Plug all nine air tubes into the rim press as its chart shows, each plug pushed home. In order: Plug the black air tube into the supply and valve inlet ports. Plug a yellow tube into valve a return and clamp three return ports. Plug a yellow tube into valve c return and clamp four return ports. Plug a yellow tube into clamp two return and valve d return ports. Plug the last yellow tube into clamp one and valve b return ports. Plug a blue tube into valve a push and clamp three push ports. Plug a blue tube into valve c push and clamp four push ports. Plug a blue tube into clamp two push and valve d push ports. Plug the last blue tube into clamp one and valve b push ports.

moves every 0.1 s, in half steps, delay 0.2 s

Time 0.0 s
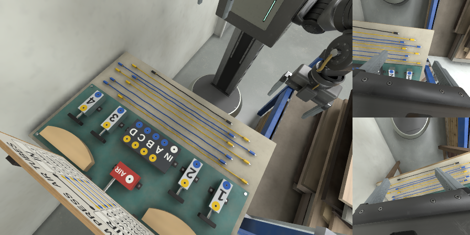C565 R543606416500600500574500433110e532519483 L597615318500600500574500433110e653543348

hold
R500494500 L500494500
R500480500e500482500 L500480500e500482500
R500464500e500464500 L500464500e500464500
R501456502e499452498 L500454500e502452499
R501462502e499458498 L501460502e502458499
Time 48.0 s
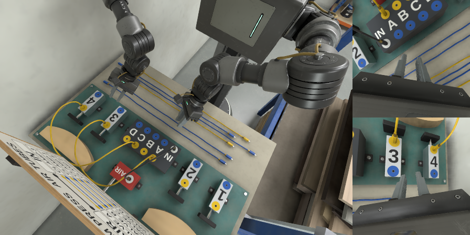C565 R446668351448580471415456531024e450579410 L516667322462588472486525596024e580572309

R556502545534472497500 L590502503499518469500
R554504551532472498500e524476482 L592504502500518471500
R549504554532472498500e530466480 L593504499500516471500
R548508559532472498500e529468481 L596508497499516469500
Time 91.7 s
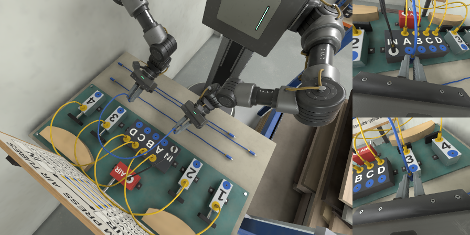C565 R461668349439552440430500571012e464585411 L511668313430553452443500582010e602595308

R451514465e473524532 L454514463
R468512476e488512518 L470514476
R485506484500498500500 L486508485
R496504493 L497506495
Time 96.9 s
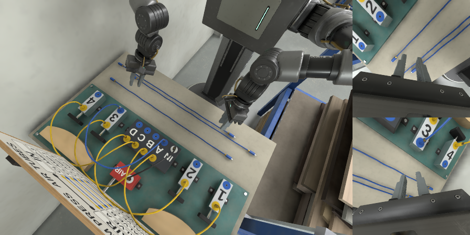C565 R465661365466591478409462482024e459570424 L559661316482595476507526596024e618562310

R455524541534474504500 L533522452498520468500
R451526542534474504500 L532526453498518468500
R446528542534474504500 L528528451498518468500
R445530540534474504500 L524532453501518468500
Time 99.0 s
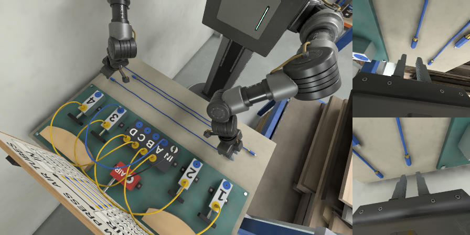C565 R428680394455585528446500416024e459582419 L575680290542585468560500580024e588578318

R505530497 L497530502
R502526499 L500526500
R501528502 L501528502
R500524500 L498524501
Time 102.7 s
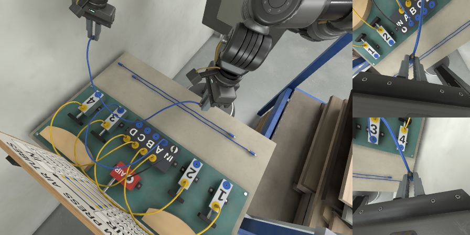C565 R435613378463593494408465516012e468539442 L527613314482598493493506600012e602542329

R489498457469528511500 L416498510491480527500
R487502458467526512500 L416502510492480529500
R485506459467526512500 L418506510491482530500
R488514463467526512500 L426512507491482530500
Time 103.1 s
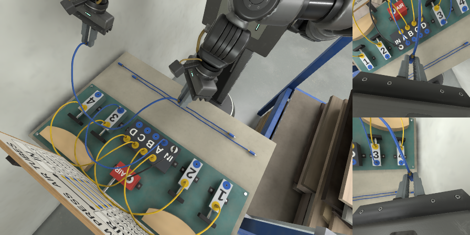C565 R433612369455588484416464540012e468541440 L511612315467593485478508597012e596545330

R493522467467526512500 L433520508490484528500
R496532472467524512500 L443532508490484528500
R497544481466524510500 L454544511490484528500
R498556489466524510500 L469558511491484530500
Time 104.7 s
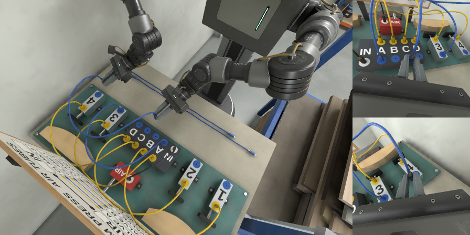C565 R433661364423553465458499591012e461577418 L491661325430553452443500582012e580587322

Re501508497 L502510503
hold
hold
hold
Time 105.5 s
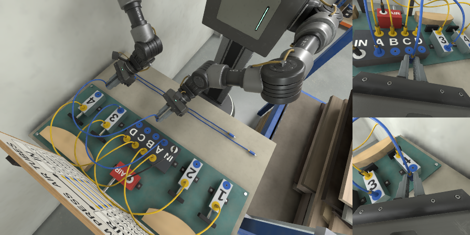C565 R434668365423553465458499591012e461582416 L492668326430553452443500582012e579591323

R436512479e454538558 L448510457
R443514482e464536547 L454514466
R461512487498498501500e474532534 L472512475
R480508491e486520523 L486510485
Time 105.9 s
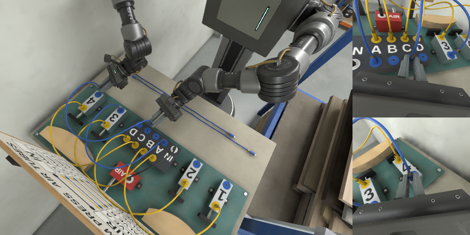C565 R427670362423553465459500591012e456587422 L486669320431553451442500582012e577592324

R495506496e489520512 L496506493
R499506498e493518512 L499506498
R501512502e493522507 L500512500
R498516501502500499500e497518507 L500518500
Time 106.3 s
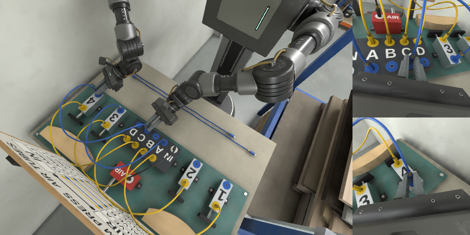C565 R421672360423552464458501591012e452592427 L481672317430553451443500582012e575595325

R500520500e499518503 L501524502502500499500
R502526499502500496500 L501528502503500498500
R502536499 L501540502506500494500
R502544499505498492500 L501548502
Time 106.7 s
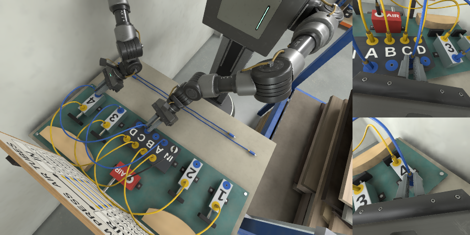C565 R421673361423552464458501591012e451595429 L482673317430552451442500582012e575596326

R500552500505498490500 L501558502507502488500
R500556500 L501564502
R503554501507500488500 L501558502508502487500
R500548500 L501552502
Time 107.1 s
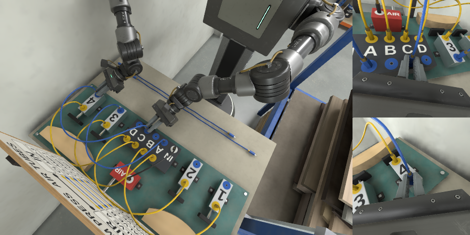C565 R421675361422551463458501591012e451597428 L482675317430551450442500581012e574599326

R500526500506498491500 L500526500506502491500
R500502500506498494500 L500500500503502493500
R500496500 L500494500
L500492500e497486499
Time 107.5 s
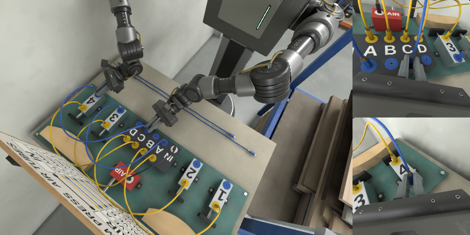C565 R421675361422550463458502591012e451598428 L482675317430550450442500581012e575599326

R500494500500500500500 L500492500500500500500e495490503
hold
hold
hold
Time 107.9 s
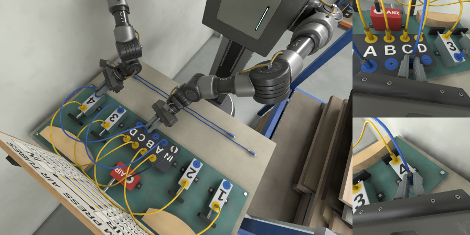C565 R421675361423553464458501591012e451597429 L481675317431553451443500582012e575597326

R503496501498500501512 L501492502498500501512
hold
hold
R501498502
hold
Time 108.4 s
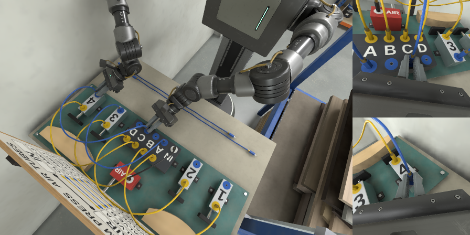C565 R421675360423553464458501591019e451596429 L481675317431553451442500582013e575597326

R500502500
R513500506 L512502507
R536494515 L530496521
R567490526504498499500e513504480 L557486539501502497500
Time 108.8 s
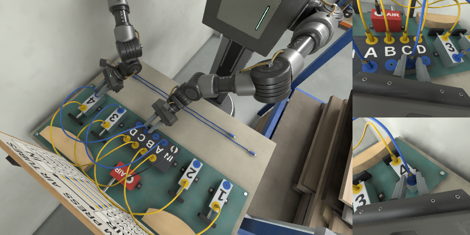C565 R421675361423552464458501591024e451596429 L481674317430552451442500582024e575596326

R595486532510492501500e529486453 L580478553502506492500
R606484531519484500500e543458431 L588474555499510484500
R604484528526478500500e551438431 L584474548499514477500
R596484523532474498500e552428440 L578476540500516471500
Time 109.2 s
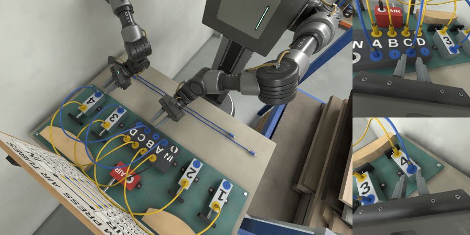C565 R432673365424554463456499590024e453596426 L491672323431554452444501583024e579593323

R590488520535472499500e557426444 L575476535501516468500
R586490518535472499500e566428443 L576478532501516468500
R586492515535472499500e570424447 L577478526498516468500
R584492512534472497500e570430454 L579480518499516469500
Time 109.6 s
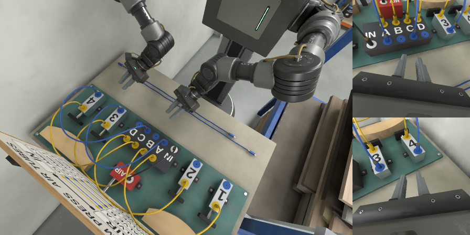C565 R451670369431561462441484579024e462584414 L506667331436565459453510588024e583583320

R580492510534472497500e557444467 L580480513501518468500
R575492509534472497500e544458479 L581482507501518468500
R569496507534472497500e532470486 L580484503500518467500
R564496503534470497500 L580488495500518467500
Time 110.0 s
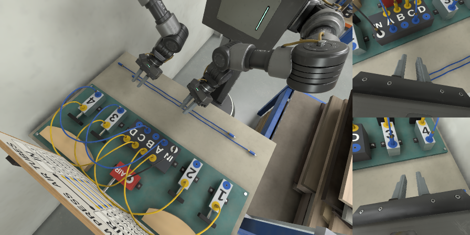C565 R467669371439570464428469562024e475571405 L521663336446576465466518592024e588572320

R558498505534470497500 L583490489501516468500
R554498503534472497500 L585494483501516468500
R548500504534472497500 L586496478499516469500
R541502504534472497500 L585498473499518469500
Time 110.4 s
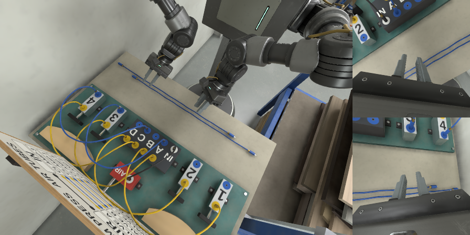C565 R480668372447579470417459538024e481566402 L536660335459586470482524595024e597565317

R532502505534470497500 L586502468499518469500
R525504505534472497500 L584506464501518468500e555486486
R519504507532472498500 L585510459501516468500
R511506510532472498500 L583512455501516468500
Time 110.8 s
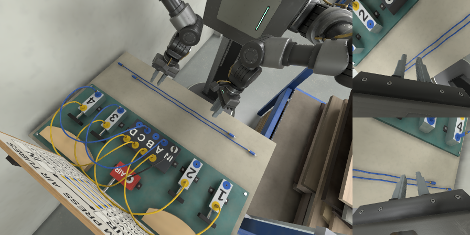C565 R488668373453586479412455512024e483564402 L553660330473593474498527596024e608561314

R503508512532472498500 L584516453499516469500
R494510513534472497500 L583518451499518469500
R488510515534472497500 L579520449499518469500
R479512519534470497500 L578524447499516469500e525510491
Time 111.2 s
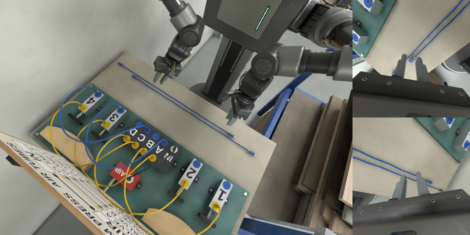C565 R491669375457589488411456488024e483564402 L567662323488596476512525596024e618561311

R472514523534470497500 L575526446499516469500e519510492
R463516527532472498500 L572528449499516469500e509516492
R455516529532472498500 L565528450499518469500e502520492
R446516535532472498500e473518513 L559530452500516471500e493522493
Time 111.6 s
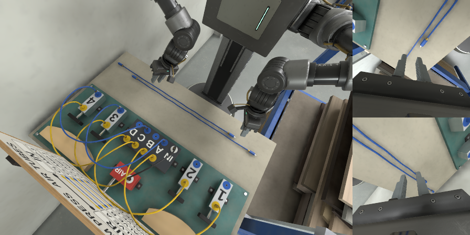C565 R488671378460591500415463462024e481565403 L582666312505597476528522594024e624563309

R439518538534472497500e469522515 L556532454499516469500
R431520545534472497500e470518517 L548532459499516469500
R425522549534470497500 L538532466499518469500
R423520550529472498500 L529528474500516471500
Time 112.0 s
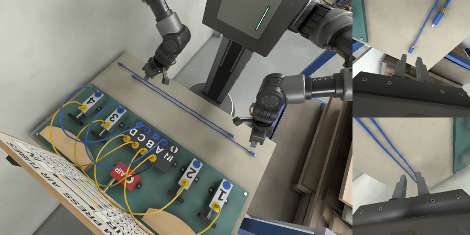C565 R477675385460590515425477438024e476568405 L596673301523594474544514589024e623567307

R426518548528476499500 L520524482499514477500
R436514541521482499500 L512518490499512479500
R451512534516486499500 L506514494499510484500
R469506522510490501500 L503508498501506490500
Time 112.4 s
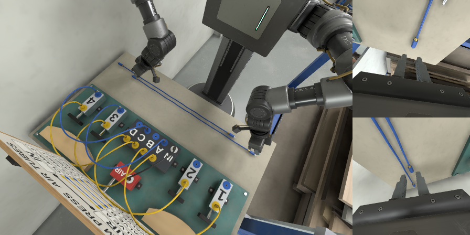C565 R463679394458587525438493422024e471572409 L602678296537588471554504584024e616573307

R486504511
R497500502503498501500
hold
hold
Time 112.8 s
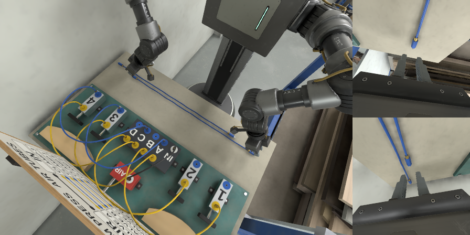C565 R456681399456585529444500417024e468573411 L603680295543585469559500581024e611575308

R478520517500502500476 L495510503499498498497
R459540529498504501500e463542527 L493520507
R463548527e465552523 L491526508499498498500
R482542512500502500500e479542511 L492522505
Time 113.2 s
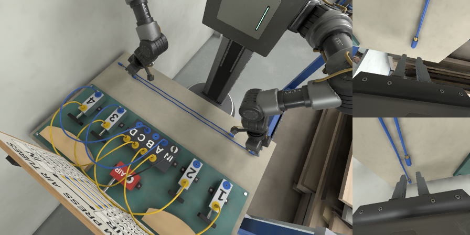C565 R456681399456585530444500417024e468574411 L603680295543585469559500581024e610575308

R498528501e494526499 L493520504
R503516498500500500521e501516494 L497518502
L498512501
hold
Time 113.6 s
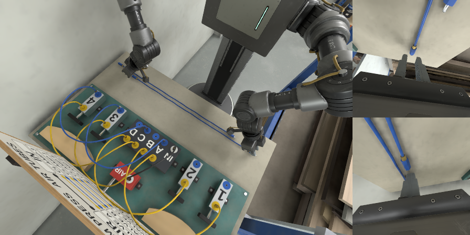C565 R450690403457585531442500418000e463582414 L601685296544584469558500582021e607580308

R499502503
R503500501 L499500503
R515500490 L501508502
R528500481 L500516500
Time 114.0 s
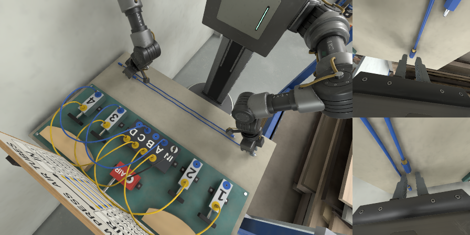C565 R450690403457585530442500418021e463583413 L601687297544584469558500582021e606581308

R539500472 L500520500
R539502472 L499518498
R527504480 L500514500
L500510500
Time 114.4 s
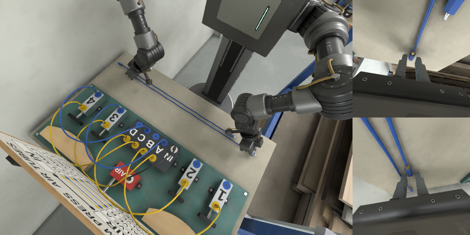C565 R455690400457585530442500418021e466584410 L601689297544584469558500582021e606583308

R503502501
hold
hold
R500502500500500500479 L498504501501500502479
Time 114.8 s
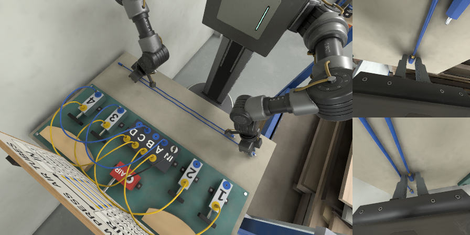C565 R458691397457585530442500418021e468584407 L601691297544584469558500582021e605584308

hold
hold
hold
hold
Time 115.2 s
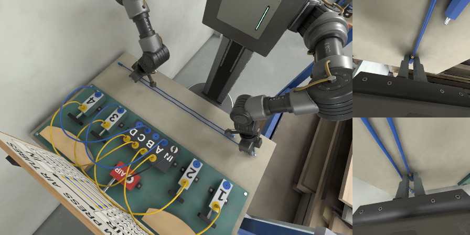C565 R458691398457585530442500418012e468585407 L601691297544584469558500582012e605585308

hold
R501478497499504498500 L499478498501496504500
R501448494495506496500 L499450498503492508500
R507412488489514490500 L495414496504486514500
R513392484483518485500 L493392497508480519500e569410503
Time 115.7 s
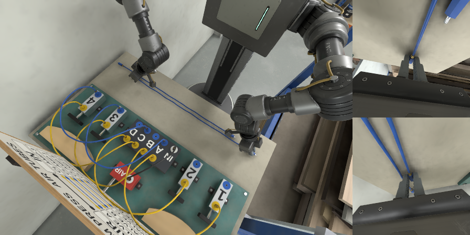C565 R458689397458585531441500419012e468584408 L601689297543585470557501582012e606584308

R518382472481524481500 L484382494508476523500e575406509
R518384462482524483500 L476384492508474523500e566418514
R518388450480526484500 L463388491505474523500e552430518
R517390446481526486500 L455390489505474523500e539436523
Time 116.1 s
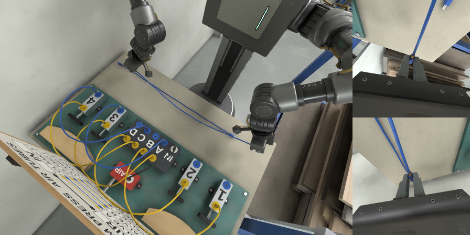C565 R461668393470592525432497427012e464568417 L599669296535591479545503589012e618568308

R519390445480526487500e517436530 L448390493503474522500e526440526
R519390445480526487500e531428523 L443390497503472522500e517444527
R519390445479526490500e533432521 L441390498501472523500e510440534
R518390440477526491500e529444519 L439390494499472524500e505436540
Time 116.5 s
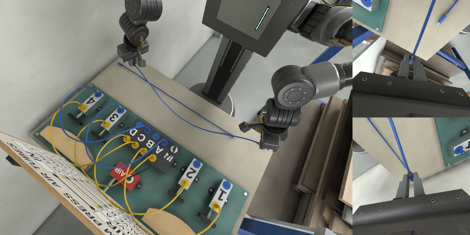C565 R464647383482597517420495440012e466555425 L590647294523596487528506596012e627555312

R518394436475528490500e524456518 L436394494499472527500e503442538
R517400434473528491500e520466513 L434400493497470528500
R516414432471530492500e515476509 L431416490495468529500
R515432431471530495500 L430432488492468529500
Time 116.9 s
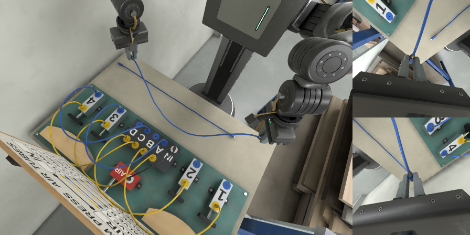C565 R468626371490599504410493457012e472544429 L578626293509599490508509599012e628543319

R512456427469530496500 L431454485491470530500
R510472427467528497500 L431470485489472531500
R508484428467528497500 L432484484487472532500
R507490431466526499500 L432490484487472532500
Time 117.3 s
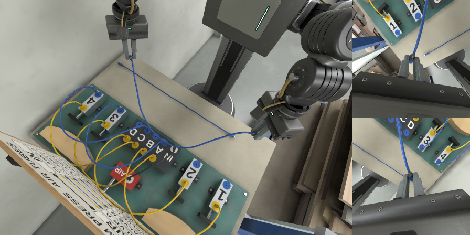C565 R470614358492599486403489477012e474540430 L564614291492599485485513598012e628539322

R509494432466526499500 L435496485487472532500
R510498434464526500500 L436498487486474533500
R509502437465524501500 L439504487486474533500
R510510441463524502500 L443510489486476533500
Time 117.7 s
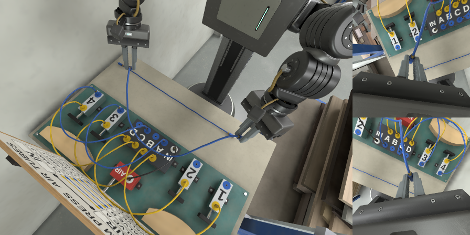C565 R472612344489594467401488498012e472543429 L552612288476594475464516592012e629542320

R509522449463522502500 L450522492484476534500
R509536456462522501500 L458534494483478533500
R508552468463522502500 L467552497483478533500
R509566480462522501500 L479566501484478534500
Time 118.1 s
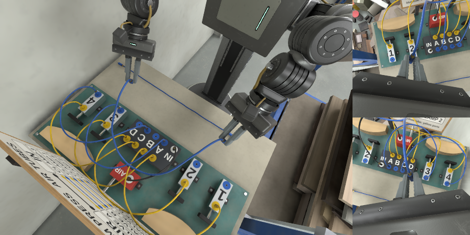C565 R473614334482585450402487514012e469548428 L542614287463585463448515584012e628547316

R510580493462520501500 L491580508485478536500
R511590502462518501500 L500590512484480537500
R512598511463518502500 L507598515484480534500
R511604514465516501500 L510606515485482531500
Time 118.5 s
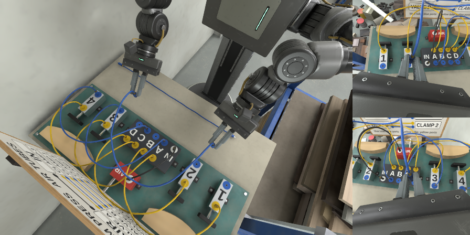C565 R475628330472568432406493533012e463559426 L537628287451569446432508573012e627556311

R511614517475512502500 L511612517489488524500
R509616518487506502500e487594480 L511614517493494512500e474590479
R511608517494502502500e493580485 L511606517498498504500e482580483
R511590514 L510592515e488568489
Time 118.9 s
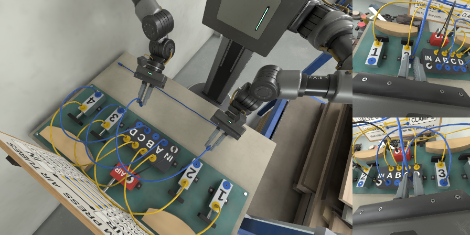C565 R477649332464554424409500542012e459576422 L539649290446554436424500565012e622573305

R509570513 L510572512e499556491
R507548510 L508550509e498536494
R503528505 L505528504e501518497
R501510502 Le501508497
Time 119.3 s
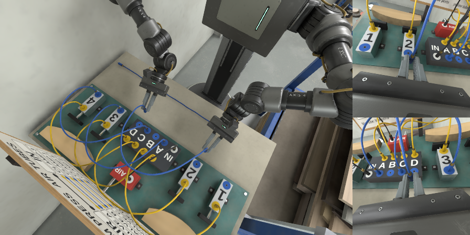C565 R479664335464552423410500543012e457590419 L541665292446554435423500564012e620587303

hold
hold
hold
hold
R486504475 L485502477498500501500e513518494
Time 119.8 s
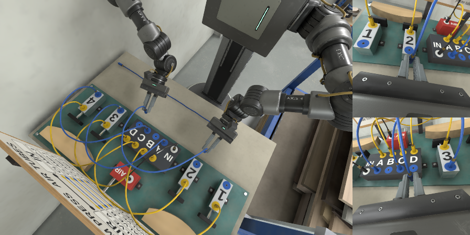C565 R479668335464552423409500542012e457592419 L541668293446554435424500564012e620589303

R471508452 L469504453e517526494
R463512440 L463510443499500503500e508522495
R471514448 L467514450e496512498
R481512467 L478512469
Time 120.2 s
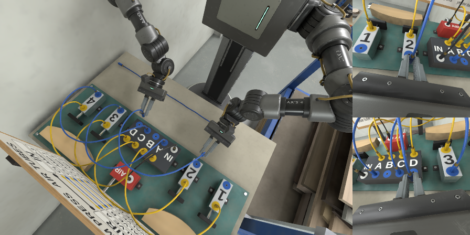C565 R477669332464552423410500543012e458592418 L539669289446553435423501564012e622592302

R489510483 L487508484
R497506495 L495504496e503510501
R499506498 L499506498e508518497
R500510500502500499500 L502512499e511522498
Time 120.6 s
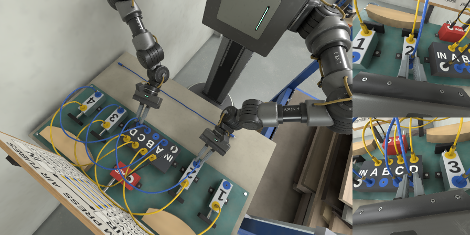C565 R472671324464552423410500543012e459594416 L534671282445552435423500564012e621594302

R500516500 L502516499502500499500e509522499
R501520502503500498500 L500520500e502518499
R501528502 L501526502502500496500e498520501
R501536502506500498500 L501534502e493518504
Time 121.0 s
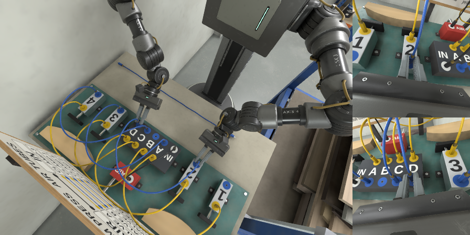C565 R472673324464552423410500543012e460595416 L534673281445553435424499564012e622597302

R501546502508500497500e502532499 L501542502506500494500
R501554502511500495500e498542504 L501550502508502495500
R501560502e496542505 L501556502511502491500
R501554502e498532504 L501554502
